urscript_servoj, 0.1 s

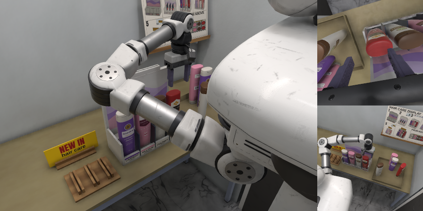R joints -25 105 72 108 70 101 104, 616 -233 278, -1 1 -100, 20 98 0, 68. Torso joints 688. Base. Camera 127 390 701, 57 -59 -57, -72 -69 0
servoj([-0.4401, 1.8309, 1.2645, 1.8927, 1.2171, 1.7715, 1.8122])
rq_move(97)
set_torso([0.688])
set_base([0.000, 0.000, 0.0000])

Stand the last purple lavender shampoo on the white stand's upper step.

servoj([-0.4469, 1.8320, 1.2586, 1.8996, 1.2139, 1.7722, 1.8105])
set_base([0.010, -0.008, -0.0040])
